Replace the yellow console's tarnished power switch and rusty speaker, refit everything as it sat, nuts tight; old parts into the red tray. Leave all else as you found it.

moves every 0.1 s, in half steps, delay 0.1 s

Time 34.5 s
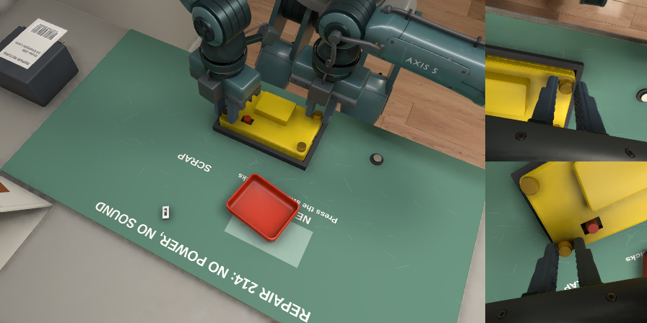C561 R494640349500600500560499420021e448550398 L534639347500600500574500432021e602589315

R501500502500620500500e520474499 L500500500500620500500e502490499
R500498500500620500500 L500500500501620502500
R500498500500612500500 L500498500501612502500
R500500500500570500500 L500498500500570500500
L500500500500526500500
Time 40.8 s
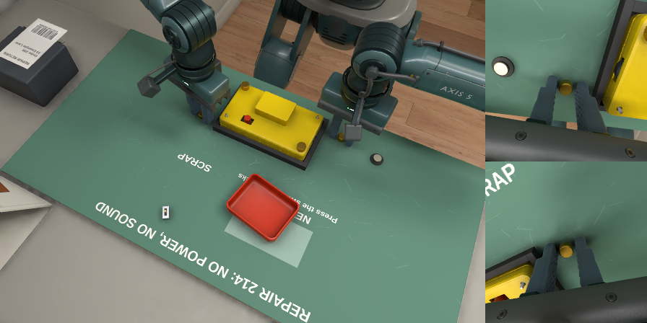C561 R482649354501600500426500567023e434569407 L546648341500600500415500553023e618598318

R501462502500502500500 L500460500500502500500
R503444500499510498500 L497446500500510500500
R504442502500524500505e504466510 L495444497500524500505
R510456505500558500500e507466505 L489458494500556500500
R515478508500590500500e509478498 L485478492500588500500
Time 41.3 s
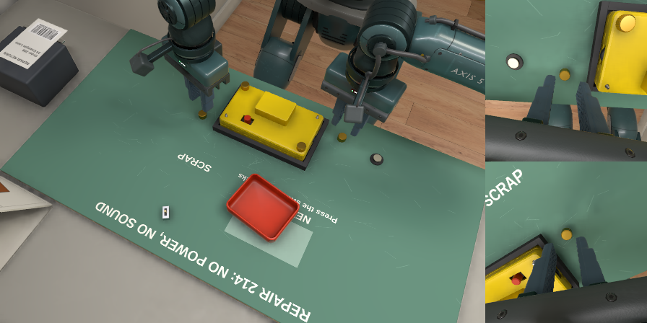C561 R484637355501600500442500582028e435562410 L545636340500600500428500570028e615592316

R518492508500604500500e507484496 L482492492500602500500
R518498508500606500500e507482496 L482498492500604500500
R519498510499606498500 L482498492500606500500
R519498510499606498500 L482498492500606500500
R518500508500608500500 L482500492500608500500e485492498
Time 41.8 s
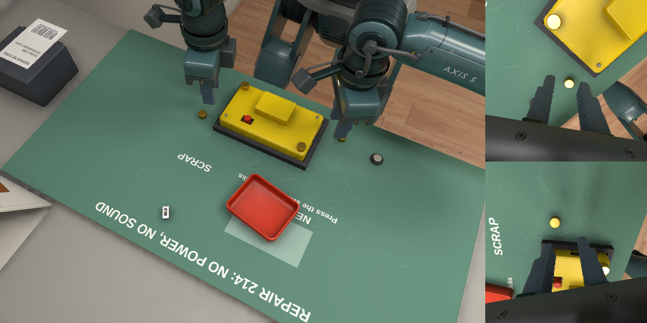C561 R489636358501600500536500593028e437558408 L540634338500600500518500598028e611591316

R518500508500608500500e513478491 L482500492500606500500e487490498
R519498510500608500500e513476494 L482498492501606502500
R519498510499608498500e513480494 L482498492501606502500
R518498508499608498500e513482494 L482498492500606500500
R518498508500606500500e515478492 L481498490498606501500
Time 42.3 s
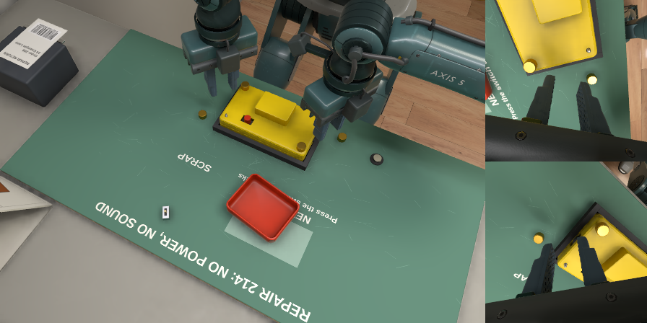C561 R493635360501600500598499520028e440552407 L535634336500600500592500540028e607589315

R519498510500608500500e518476493 L481498490498606501500
R519498510500608500500e516476494 L482500492500606500500
R518498508499608498500e517476496 L482500492500606500500
R518498508499606498500e520474496 L482498492501606502500
R519498510499608498500e522472494 L482498492501608502500
